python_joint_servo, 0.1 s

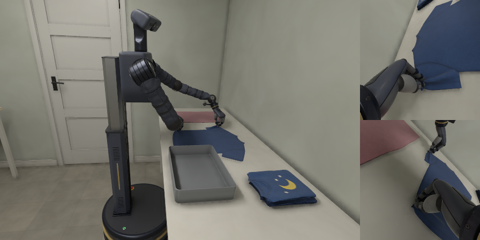R joints 30 -8 -94 91 -6 -98 91, 297 173 21, 0 0 -100, 100 6 0, 0, tips 15 38 126, 21 51 126, 3 51 126, -12 47 122, -28 49 109. L joints 52 33 -64 53 94 -50 -56, 634 227 27, -1 0 -100, -54 84 0, 0, tips 15 -39 125, 21 -52 126, 3 -50 125, -12 -47 122, -28 -49 109. Torso joints 782. Base. Camera 135 -1159 592, 12 93 -35, 99 -12 4
right.servo_j([0.525, -0.148, -1.649, 1.589, -0.109, -1.709, 1.580])
right.gripper.move(0.000)
right.move_thumb(0.015, 0.038, 0.126)
right.move_index(0.021, 0.051, 0.126)
right.move_middle(0.003, 0.051, 0.126)
right.move_ring(-0.012, 0.047, 0.122)
right.move_little(-0.028, 0.049, 0.109)
left.servo_j([0.914, 0.580, -1.117, 0.930, 1.649, -0.864, -0.982])
left.gripper.move(0.000)
left.move_thumb(0.015, -0.039, 0.125)
left.move_index(0.021, -0.052, 0.126)
left.move_middle(0.003, -0.050, 0.125)
left.move_ring(-0.012, -0.047, 0.122)
left.move_little(-0.028, -0.049, 0.109)
torso.move(0.782)
base.move(0.000, 0.000, 0.000)

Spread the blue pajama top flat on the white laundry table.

right.servo_j([0.505, -0.142, -1.622, 1.615, -0.135, -1.726, 1.547])
right.move_thumb(0.019, 0.074, 0.109)
right.move_index(0.020, 0.032, 0.118)
right.move_middle(0.005, 0.042, 0.121)
right.move_ring(-0.012, 0.048, 0.122)
left.servo_j([0.930, 0.600, -1.126, 0.982, 1.632, -0.874, -0.928])
left.move_thumb(0.019, -0.074, 0.108)
left.move_index(0.019, -0.032, 0.117)
left.move_middle(0.005, -0.041, 0.120)
left.move_little(-0.027, -0.049, 0.109)
